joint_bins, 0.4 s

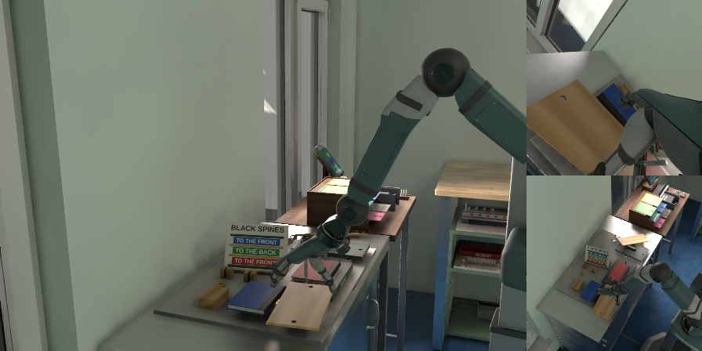R joints 82 40 115 -13 -8, 145 -536 100, -8 -3 -100, 24 -97 1, 96, tips 15 -25 116, 21 119 116, 4 119 118. Torso joints 792. Base. Camera 1274 12 667, -84 -49 -22, -50 87 -2

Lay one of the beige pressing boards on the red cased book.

128 145 124 113 129 255 128 128 128 128 128 128 128 128 128 128 128 128 128
